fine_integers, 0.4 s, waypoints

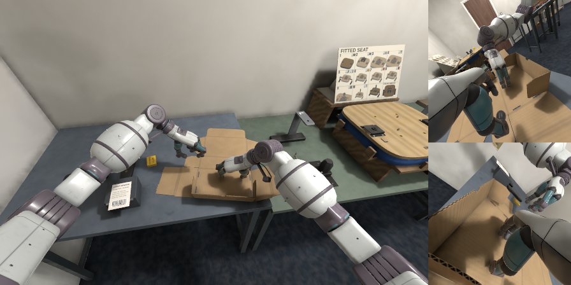R 673 -34 24, 26 1 -97, 2 100 2, 72, tips 22 12 153, 30 105 154, 6 105 155. L 703 156 102, -1 -15 -99, 1 99 -15, 27, tips 24 -25 135, 24 -91 136, 9 -54 93. Base. Head 5 44. Camera 145 7 740, 72 6 -69, 9 -100 0
67334,-3447,2442,358,28819,265,7224,2154,1239,15315,3018,10513,15439,587,10493,15464,70251,15558,10247,-92,-31281,2307,2704,2408,-2514,13462,2449,-9069,13603,862,-5447,9269,0,0,0,859,7680

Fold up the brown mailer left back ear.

67482,-3789,891,300,27881,19,7326,2153,1111,15382,3004,10422,15422,584,10446,15387,76693,19223,4695,-41,-31312,2211,2733,2405,-2475,13320,2447,-9152,13544,863,-5448,9346,8,-4,3,862,7680
